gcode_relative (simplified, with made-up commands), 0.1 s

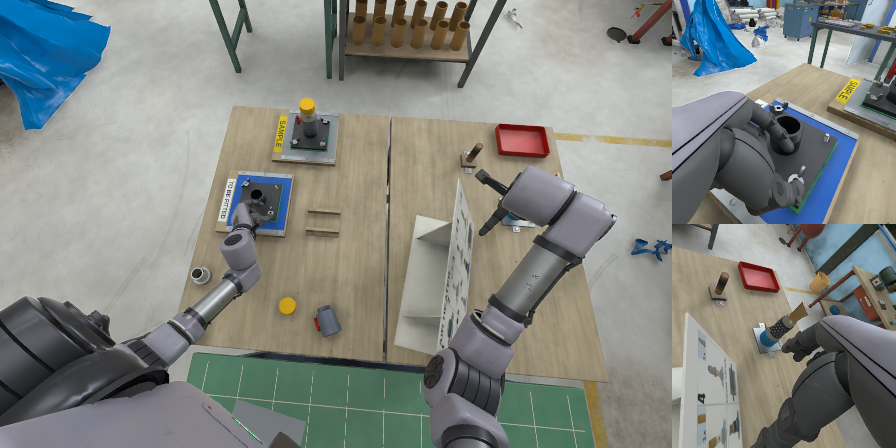R 621 -128 317, -13 -4 -99, 94 -33 -11, 96, tips 15 -12 123, 26 105 124, 5 106 125, -16 106 122, -40 102 103. L 385 428 79, 63 -10 -77, -15 -99 1, 19, tips 15 -23 124, 23 -70 125, 5 -44 74, -11 -40 66, -27 -38 59. Base. Camera 206 32 924, 30 21 -93, 57 -82 0

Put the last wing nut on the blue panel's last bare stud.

T2 G91 G1 X0.0 Y0.0 Z0.0 A0.0 B0.0 C0.0 S19.2
